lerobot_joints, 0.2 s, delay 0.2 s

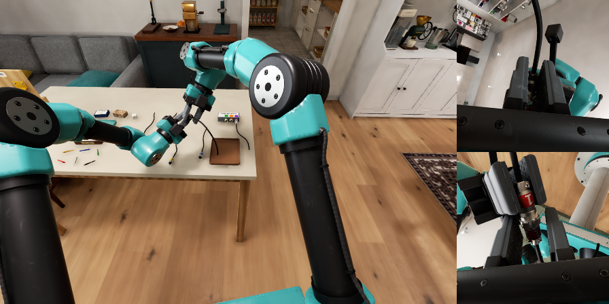R joints -21 48 65 18 80 14, 666 15 268, -30 51 -80, -1 -84 -54, 29. L joints 1 47 98 122 69 -43, 704 32 248, 62 -74 26, 24 50 83, 14. Camera 50 -14 703, 69 -12 -71, -17 -98 0
{"right_j1.pos": -20.6, "right_j2.pos": 48.4, "right_j3.pos": 64.5, "right_j4.pos": 17.8, "right_j5.pos": 80.2, "right_j6.pos": 14.0, "right_grip.pos": 31, "left_j1.pos": 0.5, "left_j2.pos": 46.7, "left_j3.pos": 98.1, "left_j4.pos": 122.2, "left_j5.pos": 68.8, "left_j6.pos": -43.3, "left_grip.pos": 14}

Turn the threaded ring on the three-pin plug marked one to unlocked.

{"right_j1.pos": -9.4, "right_j2.pos": 47.3, "right_j3.pos": 73.3, "right_j4.pos": 60.3, "right_j5.pos": 75.2, "right_j6.pos": -0.6, "right_grip.pos": 31, "left_j1.pos": 0.5, "left_j2.pos": 46.7, "left_j3.pos": 98.0, "left_j4.pos": 122.2, "left_j5.pos": 68.8, "left_j6.pos": -43.3, "left_grip.pos": 0}
